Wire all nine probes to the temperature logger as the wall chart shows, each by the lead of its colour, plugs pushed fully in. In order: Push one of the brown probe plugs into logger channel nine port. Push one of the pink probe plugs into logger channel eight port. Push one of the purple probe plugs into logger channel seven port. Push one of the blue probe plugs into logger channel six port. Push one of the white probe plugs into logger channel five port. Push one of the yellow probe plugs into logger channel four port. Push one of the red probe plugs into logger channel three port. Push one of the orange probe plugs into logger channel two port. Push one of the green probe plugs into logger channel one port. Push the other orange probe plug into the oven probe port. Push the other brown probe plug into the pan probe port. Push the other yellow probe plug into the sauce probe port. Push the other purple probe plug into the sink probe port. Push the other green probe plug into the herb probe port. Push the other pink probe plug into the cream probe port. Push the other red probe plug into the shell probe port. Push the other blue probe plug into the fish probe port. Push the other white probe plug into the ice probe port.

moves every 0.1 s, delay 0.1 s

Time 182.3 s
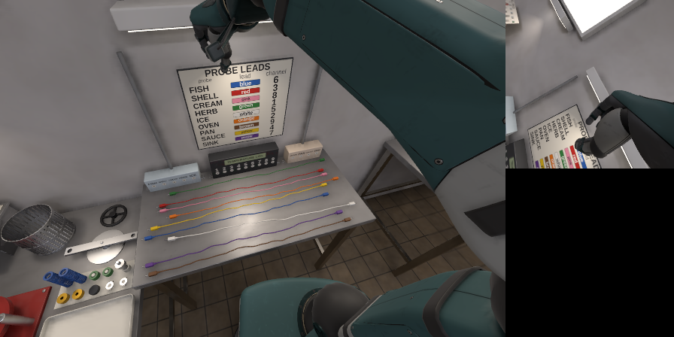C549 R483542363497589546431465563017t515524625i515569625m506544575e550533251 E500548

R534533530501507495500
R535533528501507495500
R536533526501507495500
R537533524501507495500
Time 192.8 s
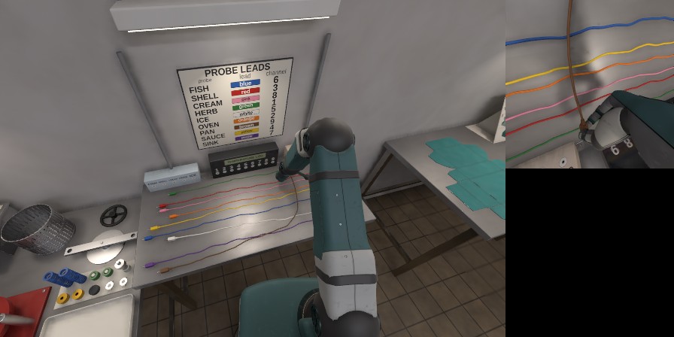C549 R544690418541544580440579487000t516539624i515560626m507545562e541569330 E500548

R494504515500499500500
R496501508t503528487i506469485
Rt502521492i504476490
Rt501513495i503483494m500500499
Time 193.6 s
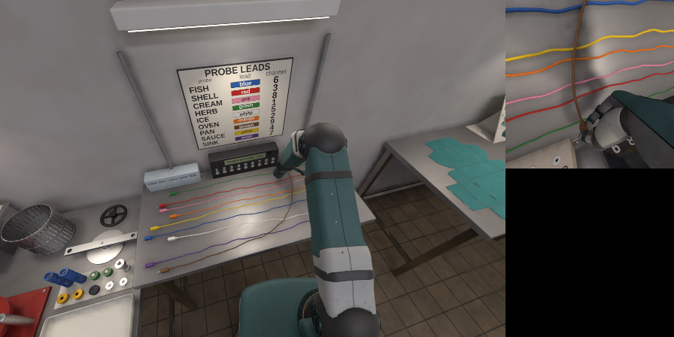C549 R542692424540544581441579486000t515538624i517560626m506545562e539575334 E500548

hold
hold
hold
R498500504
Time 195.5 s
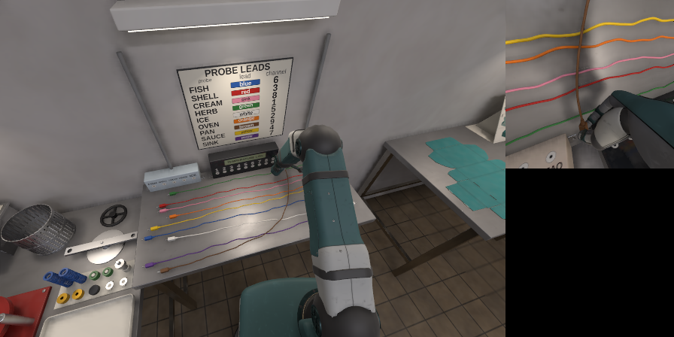C549 R539692428539544581440579486000t517538624i516560626m507545562e538577335 E500548

hold
R499499503499499499500
R499499504
R499500505500500500500
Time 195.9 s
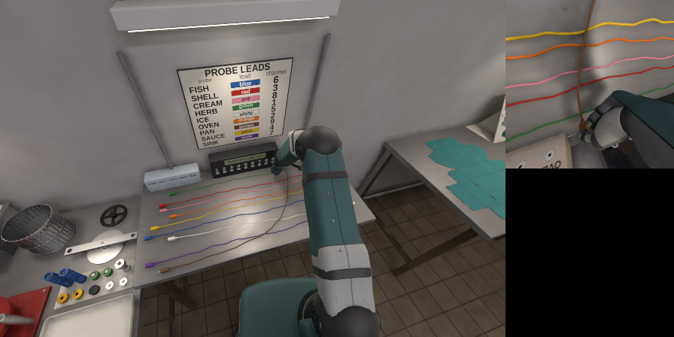C549 R539692429538545581442580483000t517538624i516560626m507545562e538578335 E500548

R499500505
R498500505
R499500504
hold
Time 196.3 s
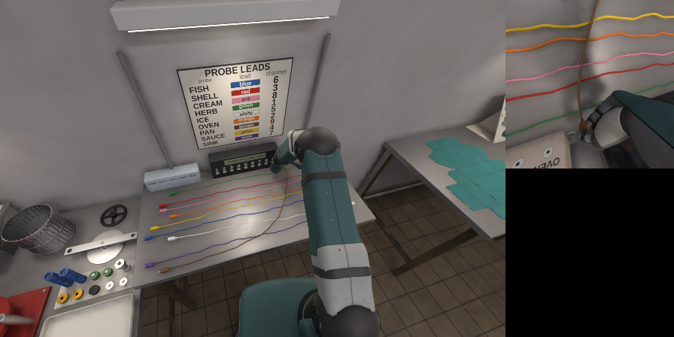C549 R538692431538545581442579483000t517538624i516560626m507545562e538579336 E500548

R500500501
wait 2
R500499502
R500498504
R500498505
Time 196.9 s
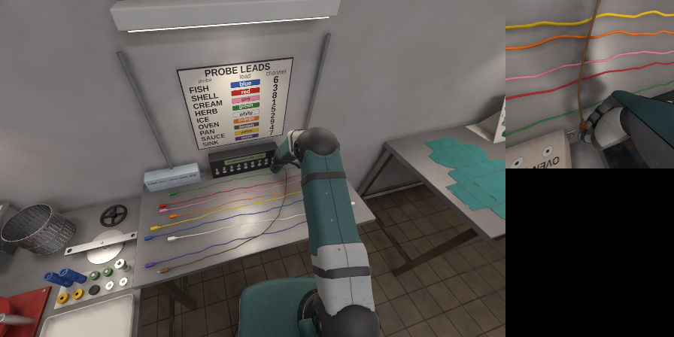C549 R538692432538545581442579483000t517538624i516560626m507545562e538580336 E500548

R500498505
R500498505
R500499505
Rt500515495
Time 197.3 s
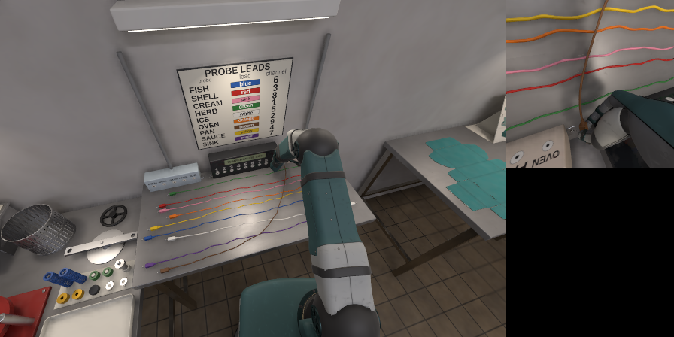C549 R538691434538545581442579483000t517538624i516560626m507545562e538581337 E500548

R500500502
hold
hold
hold
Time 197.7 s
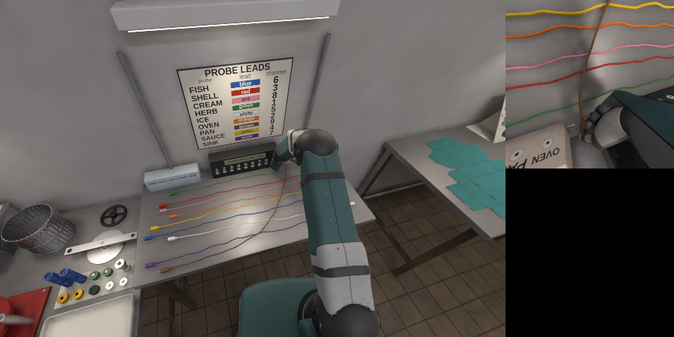C549 R538691435538545581442579483000t516538624i516560626m507545562e538582337 E500548

Rt501508497i501491497
Rt501500500i500499500
Rt500498500i500502500
Rt500496500i500504500
R501501496499501500500t499492500i499506499m500500502
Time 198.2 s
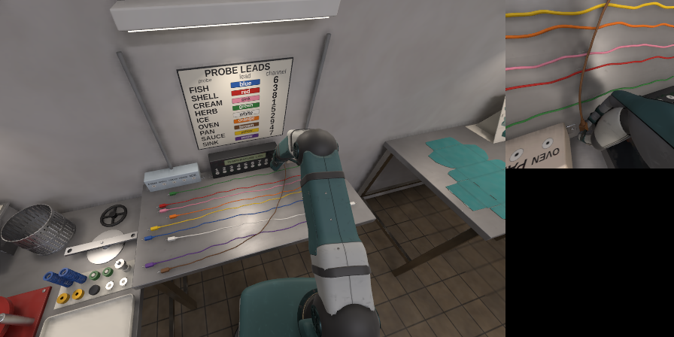C549 R538691435538545581442579483002t516537625i516562626m507545562e538582337 E500548

R502502492499502501500i499504499m500497504
R502502491499502501500t499496500i499500499m500499505
R502502492498501501500m500498505
R501501495499501500500m500500507
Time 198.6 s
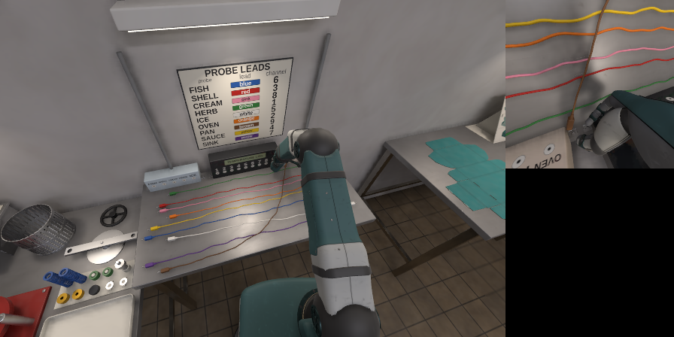C549 R539692433539547579441579483011t515529625i515566625m507543566e538580337 E500548

hold
hold
Rt500505500i500496500m499501502
hold
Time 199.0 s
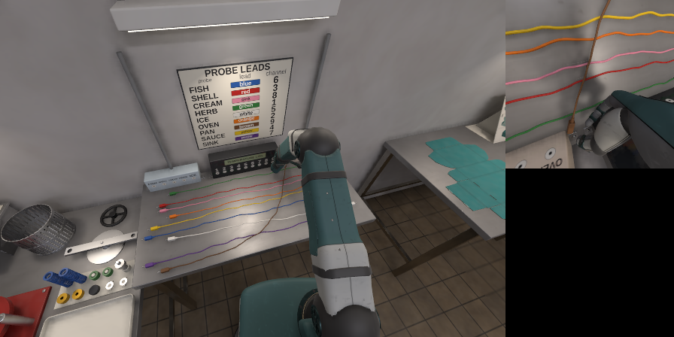C549 R539692431539548579440578483010t515529624i515565625m507543573e538580336 E500548

Rt500505500i500495500
Rt500505500i501495500
Rt500504500i501495500
Rt500505500i501495500
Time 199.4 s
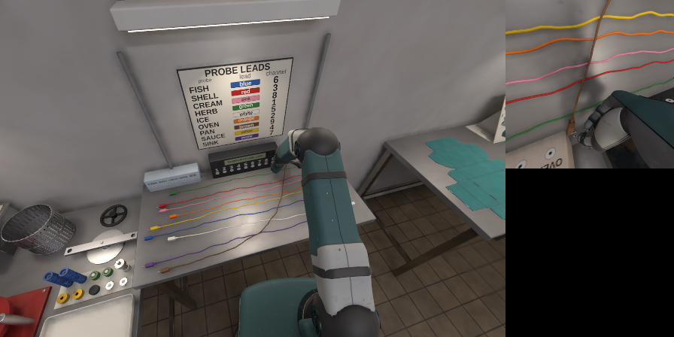C549 R539692431539548579440578483002t515535625i516560625m506544574e538580336 E500548

Rt500505500i500495500
Rt500505500i500495500
Rt500504500i500495500
Rt501509497i502491497m500500499
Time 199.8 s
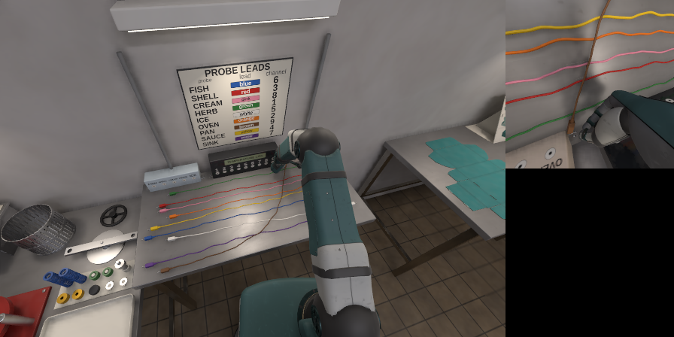C549 R539692431539548579440578483000t515541625i516554626m506544574e538580336 E500548

Rt502521491i504480491m501500497
Rt501514495i502487495
Rt500505499i501496499m500500497
Rt501503499i501497499m500500497
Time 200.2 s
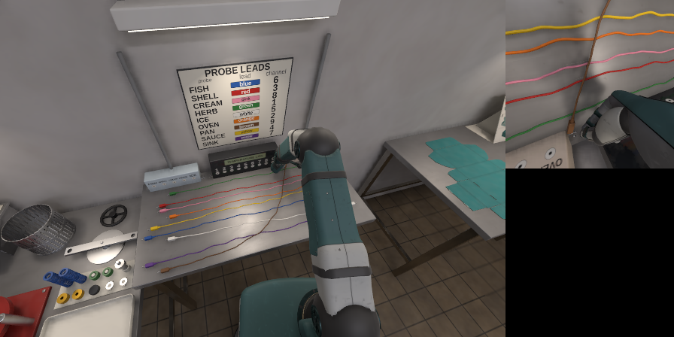C549 R539692431539548579440578483000t515543624i516553626m507544571e538580336 E500548

R500500501i501497499m500500497
R500500502m500500497
R500500503t500503498
R499500503m500500499
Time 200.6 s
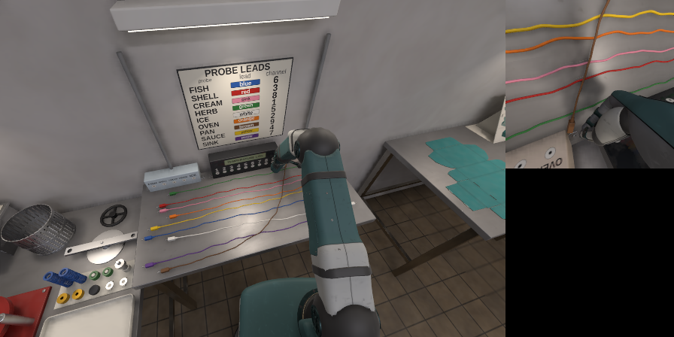C549 R539692432539548579440578483000t515542624i517553626m506544567e538580336 E500548

R499500503m500500501
R499500503500500500500
R499500503
hold
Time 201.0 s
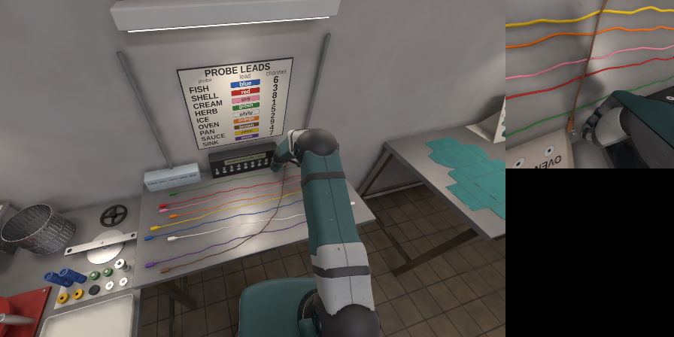C549 R539692433539548579440578483000t515542624i517553626m506544568e538581337 E500548

R500500501
hold
hold
R503496490500501500500i500497499
R505493481500503501500t500499500i500501500m500500502
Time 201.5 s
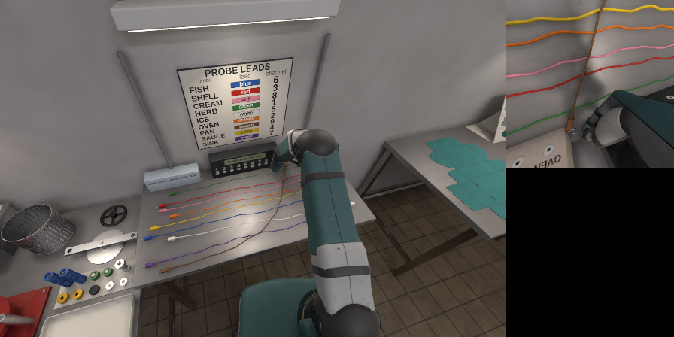C549 R539692434539548579440578483000t515542624i517553626m506544568e538581337 E500548

R504493482502506504500t500492500i499508500m500500504
R503496487504510506500t500487500i499512500m500500506
R502499491504512508500
R501499493505513510500i499506500m500500502
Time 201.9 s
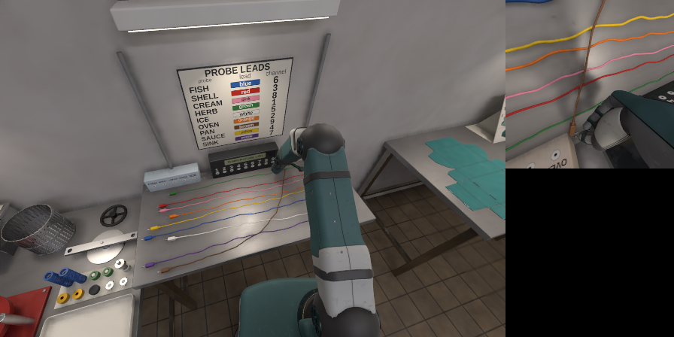C549 R540690427544548576435575491001t515535624i516559626m506544572e539575334 E500548

R500499494505514510500t500498500
R500500495505514511500
R500500496506513511500
R500500496506513511500
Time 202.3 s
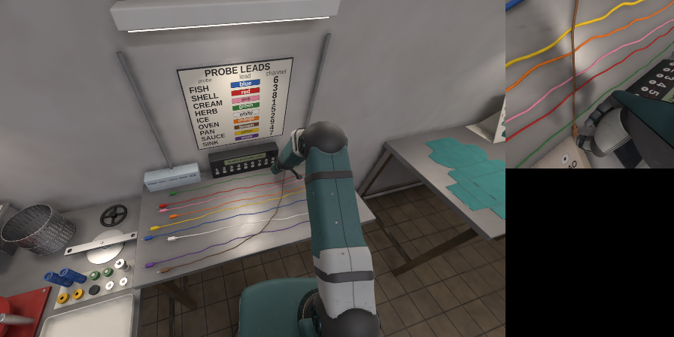C549 R541690424551550570424564511011t515529624i515565626m506544574e539573333 E500548

R499500497505513511500
R499500497505512512500t500501500
R500500498505512512500
R501501497505512512500
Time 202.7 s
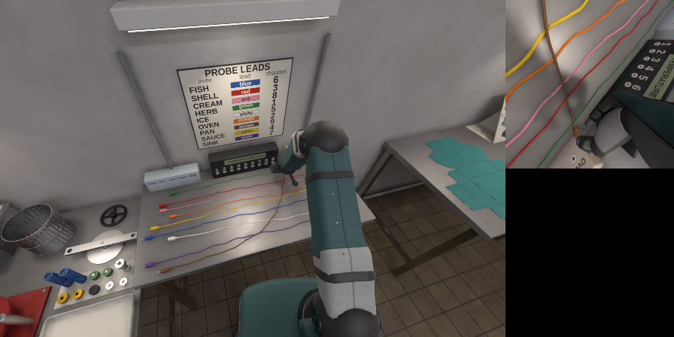C549 R541690422555554564418548531011t515529624i515565626m506544574e539573332 E500548

R500501497505512512500
R500501497505511513500
R501502497506511513500
R501503497506511513500
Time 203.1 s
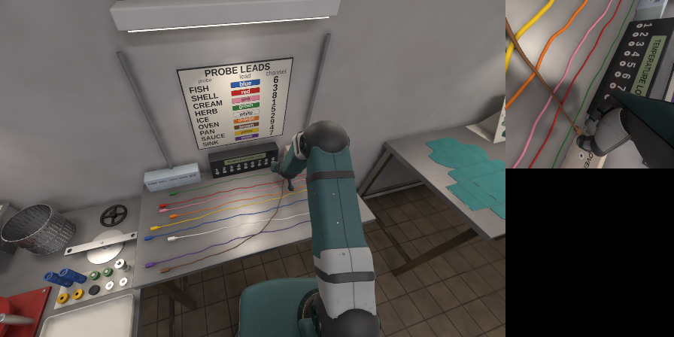C549 R541690421555560557418529549010t515529624i515565626m506544574e540573332 E500548

R501504497505510513500
R501506498505510512500
R501512499504508510500
R500517499502505507500
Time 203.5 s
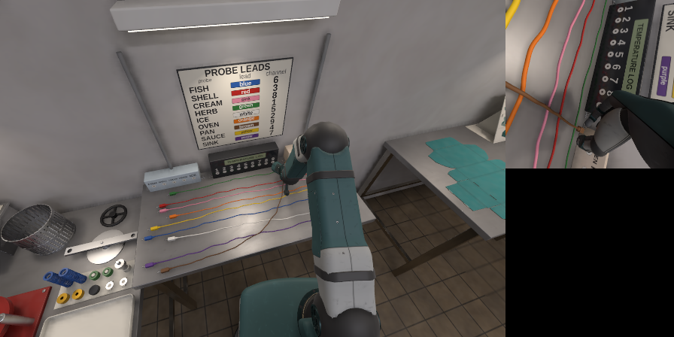C549 R542692419552566554423508564010t515529624i515565626m506544574e540574334 E500548

R500518501
R499516501501501501500
R499510500
hold
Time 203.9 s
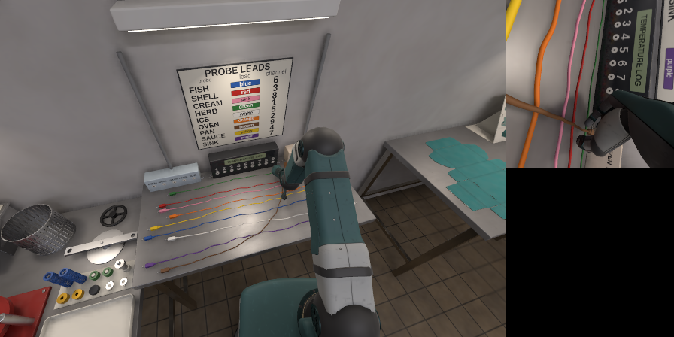C549 R542699419550569553426502567010t515529624i515565626m506544574e541581337 E500548

Rt500503500i500496500
hold
Ri501496500
Rt500503501i501495500
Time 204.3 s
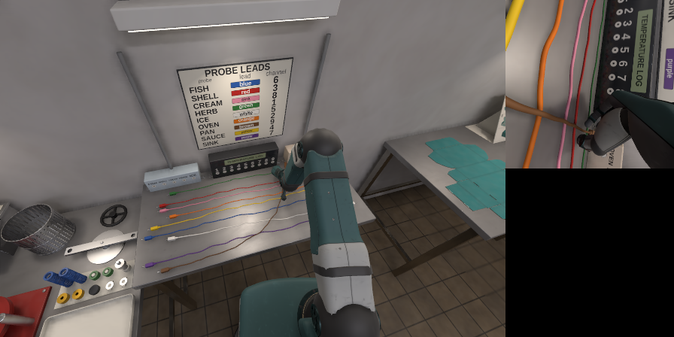C549 R541700420550568553426501568007t515531624i515564626m506544574e540581337 E500548

R501503499i501494500
Rt500504501i501494500
Rt500505500i501492500
Rt500506500i501491499
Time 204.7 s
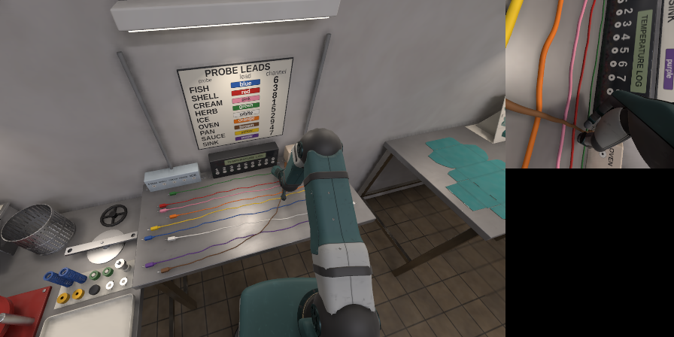C549 R541700420550568554426501568004t515534625i515562627m506544574e540581337 E500548

Rt500506500i502489498
Rt500506500i502488497
Rt500507499
Rt500507499
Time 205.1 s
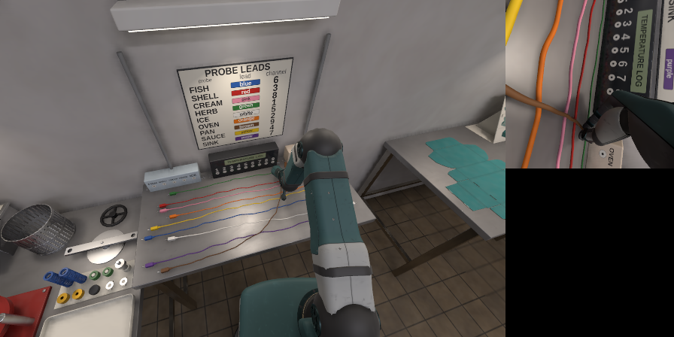C549 R541700420550568554426501568000t515540625i516556627m506544574e540581337 E500548

Rt500505498
Rt501511495i503485495m500500498
Rt502517493i504479492m500500497
Rt502518493i504478492m500500497
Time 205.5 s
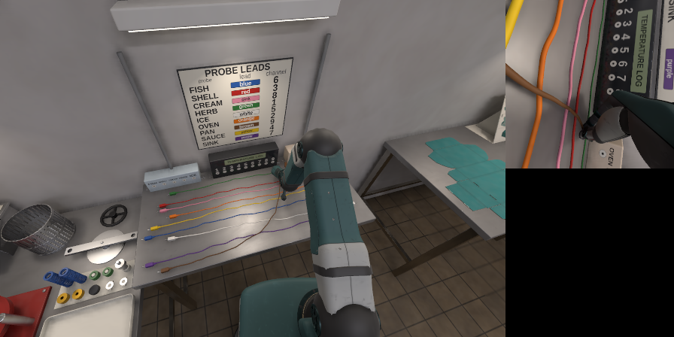C549 R541700420550568554426501568000t515541625i516556627m506544574e540581337 E500548

Rm500500497
Rm500500497
Rm500500497
R499502497498500500500m500500497
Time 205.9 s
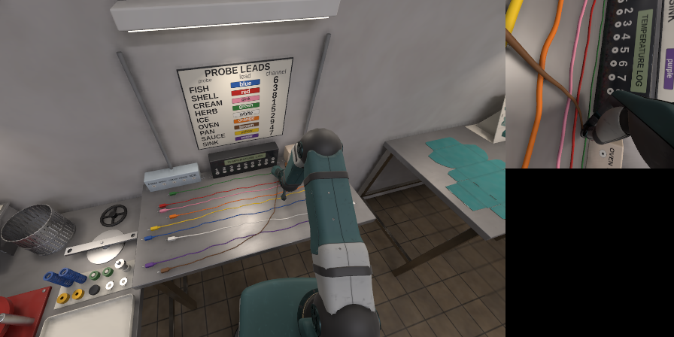C549 R541700420550568553426501568000t514544624i516552626m506544570e540581337 E500548

R497501493497501502500m500500497
R494499490497501503500m500500497
R492497489496502504500m500500497
R491492489495502505500
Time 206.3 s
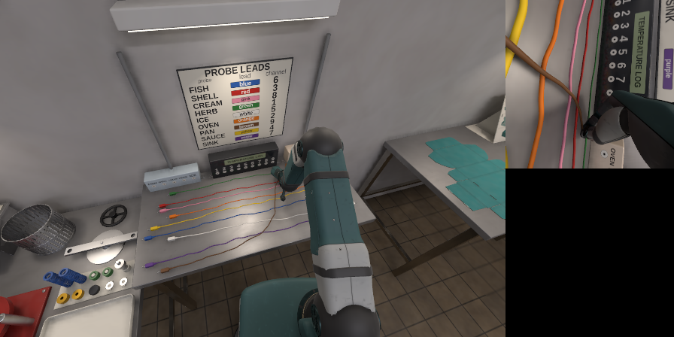C549 R540700417548571551427501568000t514544624i516553626m506544566e540579336 E500548

R490487488495503506500t502511496i503486495m500501498
R488486489494503506500t502507498i502490497
R486488489494503507500
R484492490494503507500
